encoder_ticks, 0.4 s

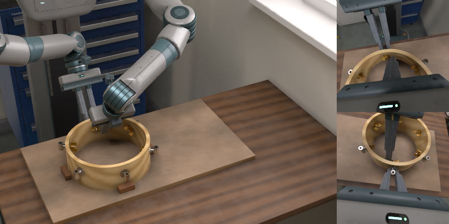R joints 84 12 -120 131 -145 90 126, 481 -17 79, 56 4 -83, 6 -100 0, 15. L joints 76 10 -96 68 111 -94 -120, 534 8 80, -57 -4 -82, -6 100 -1, 0. Torso joints 825. Camera 1919 -360 1152, -75 32 -58, 39 92 1
3002,2183,679,3535,399,3075,3486,15,2915,2163,955,2819,3312,980,683,0,825

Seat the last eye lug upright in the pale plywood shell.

3004,2185,679,3533,396,3074,3484,0,2894,2146,949,2787,3293,990,667,0,824
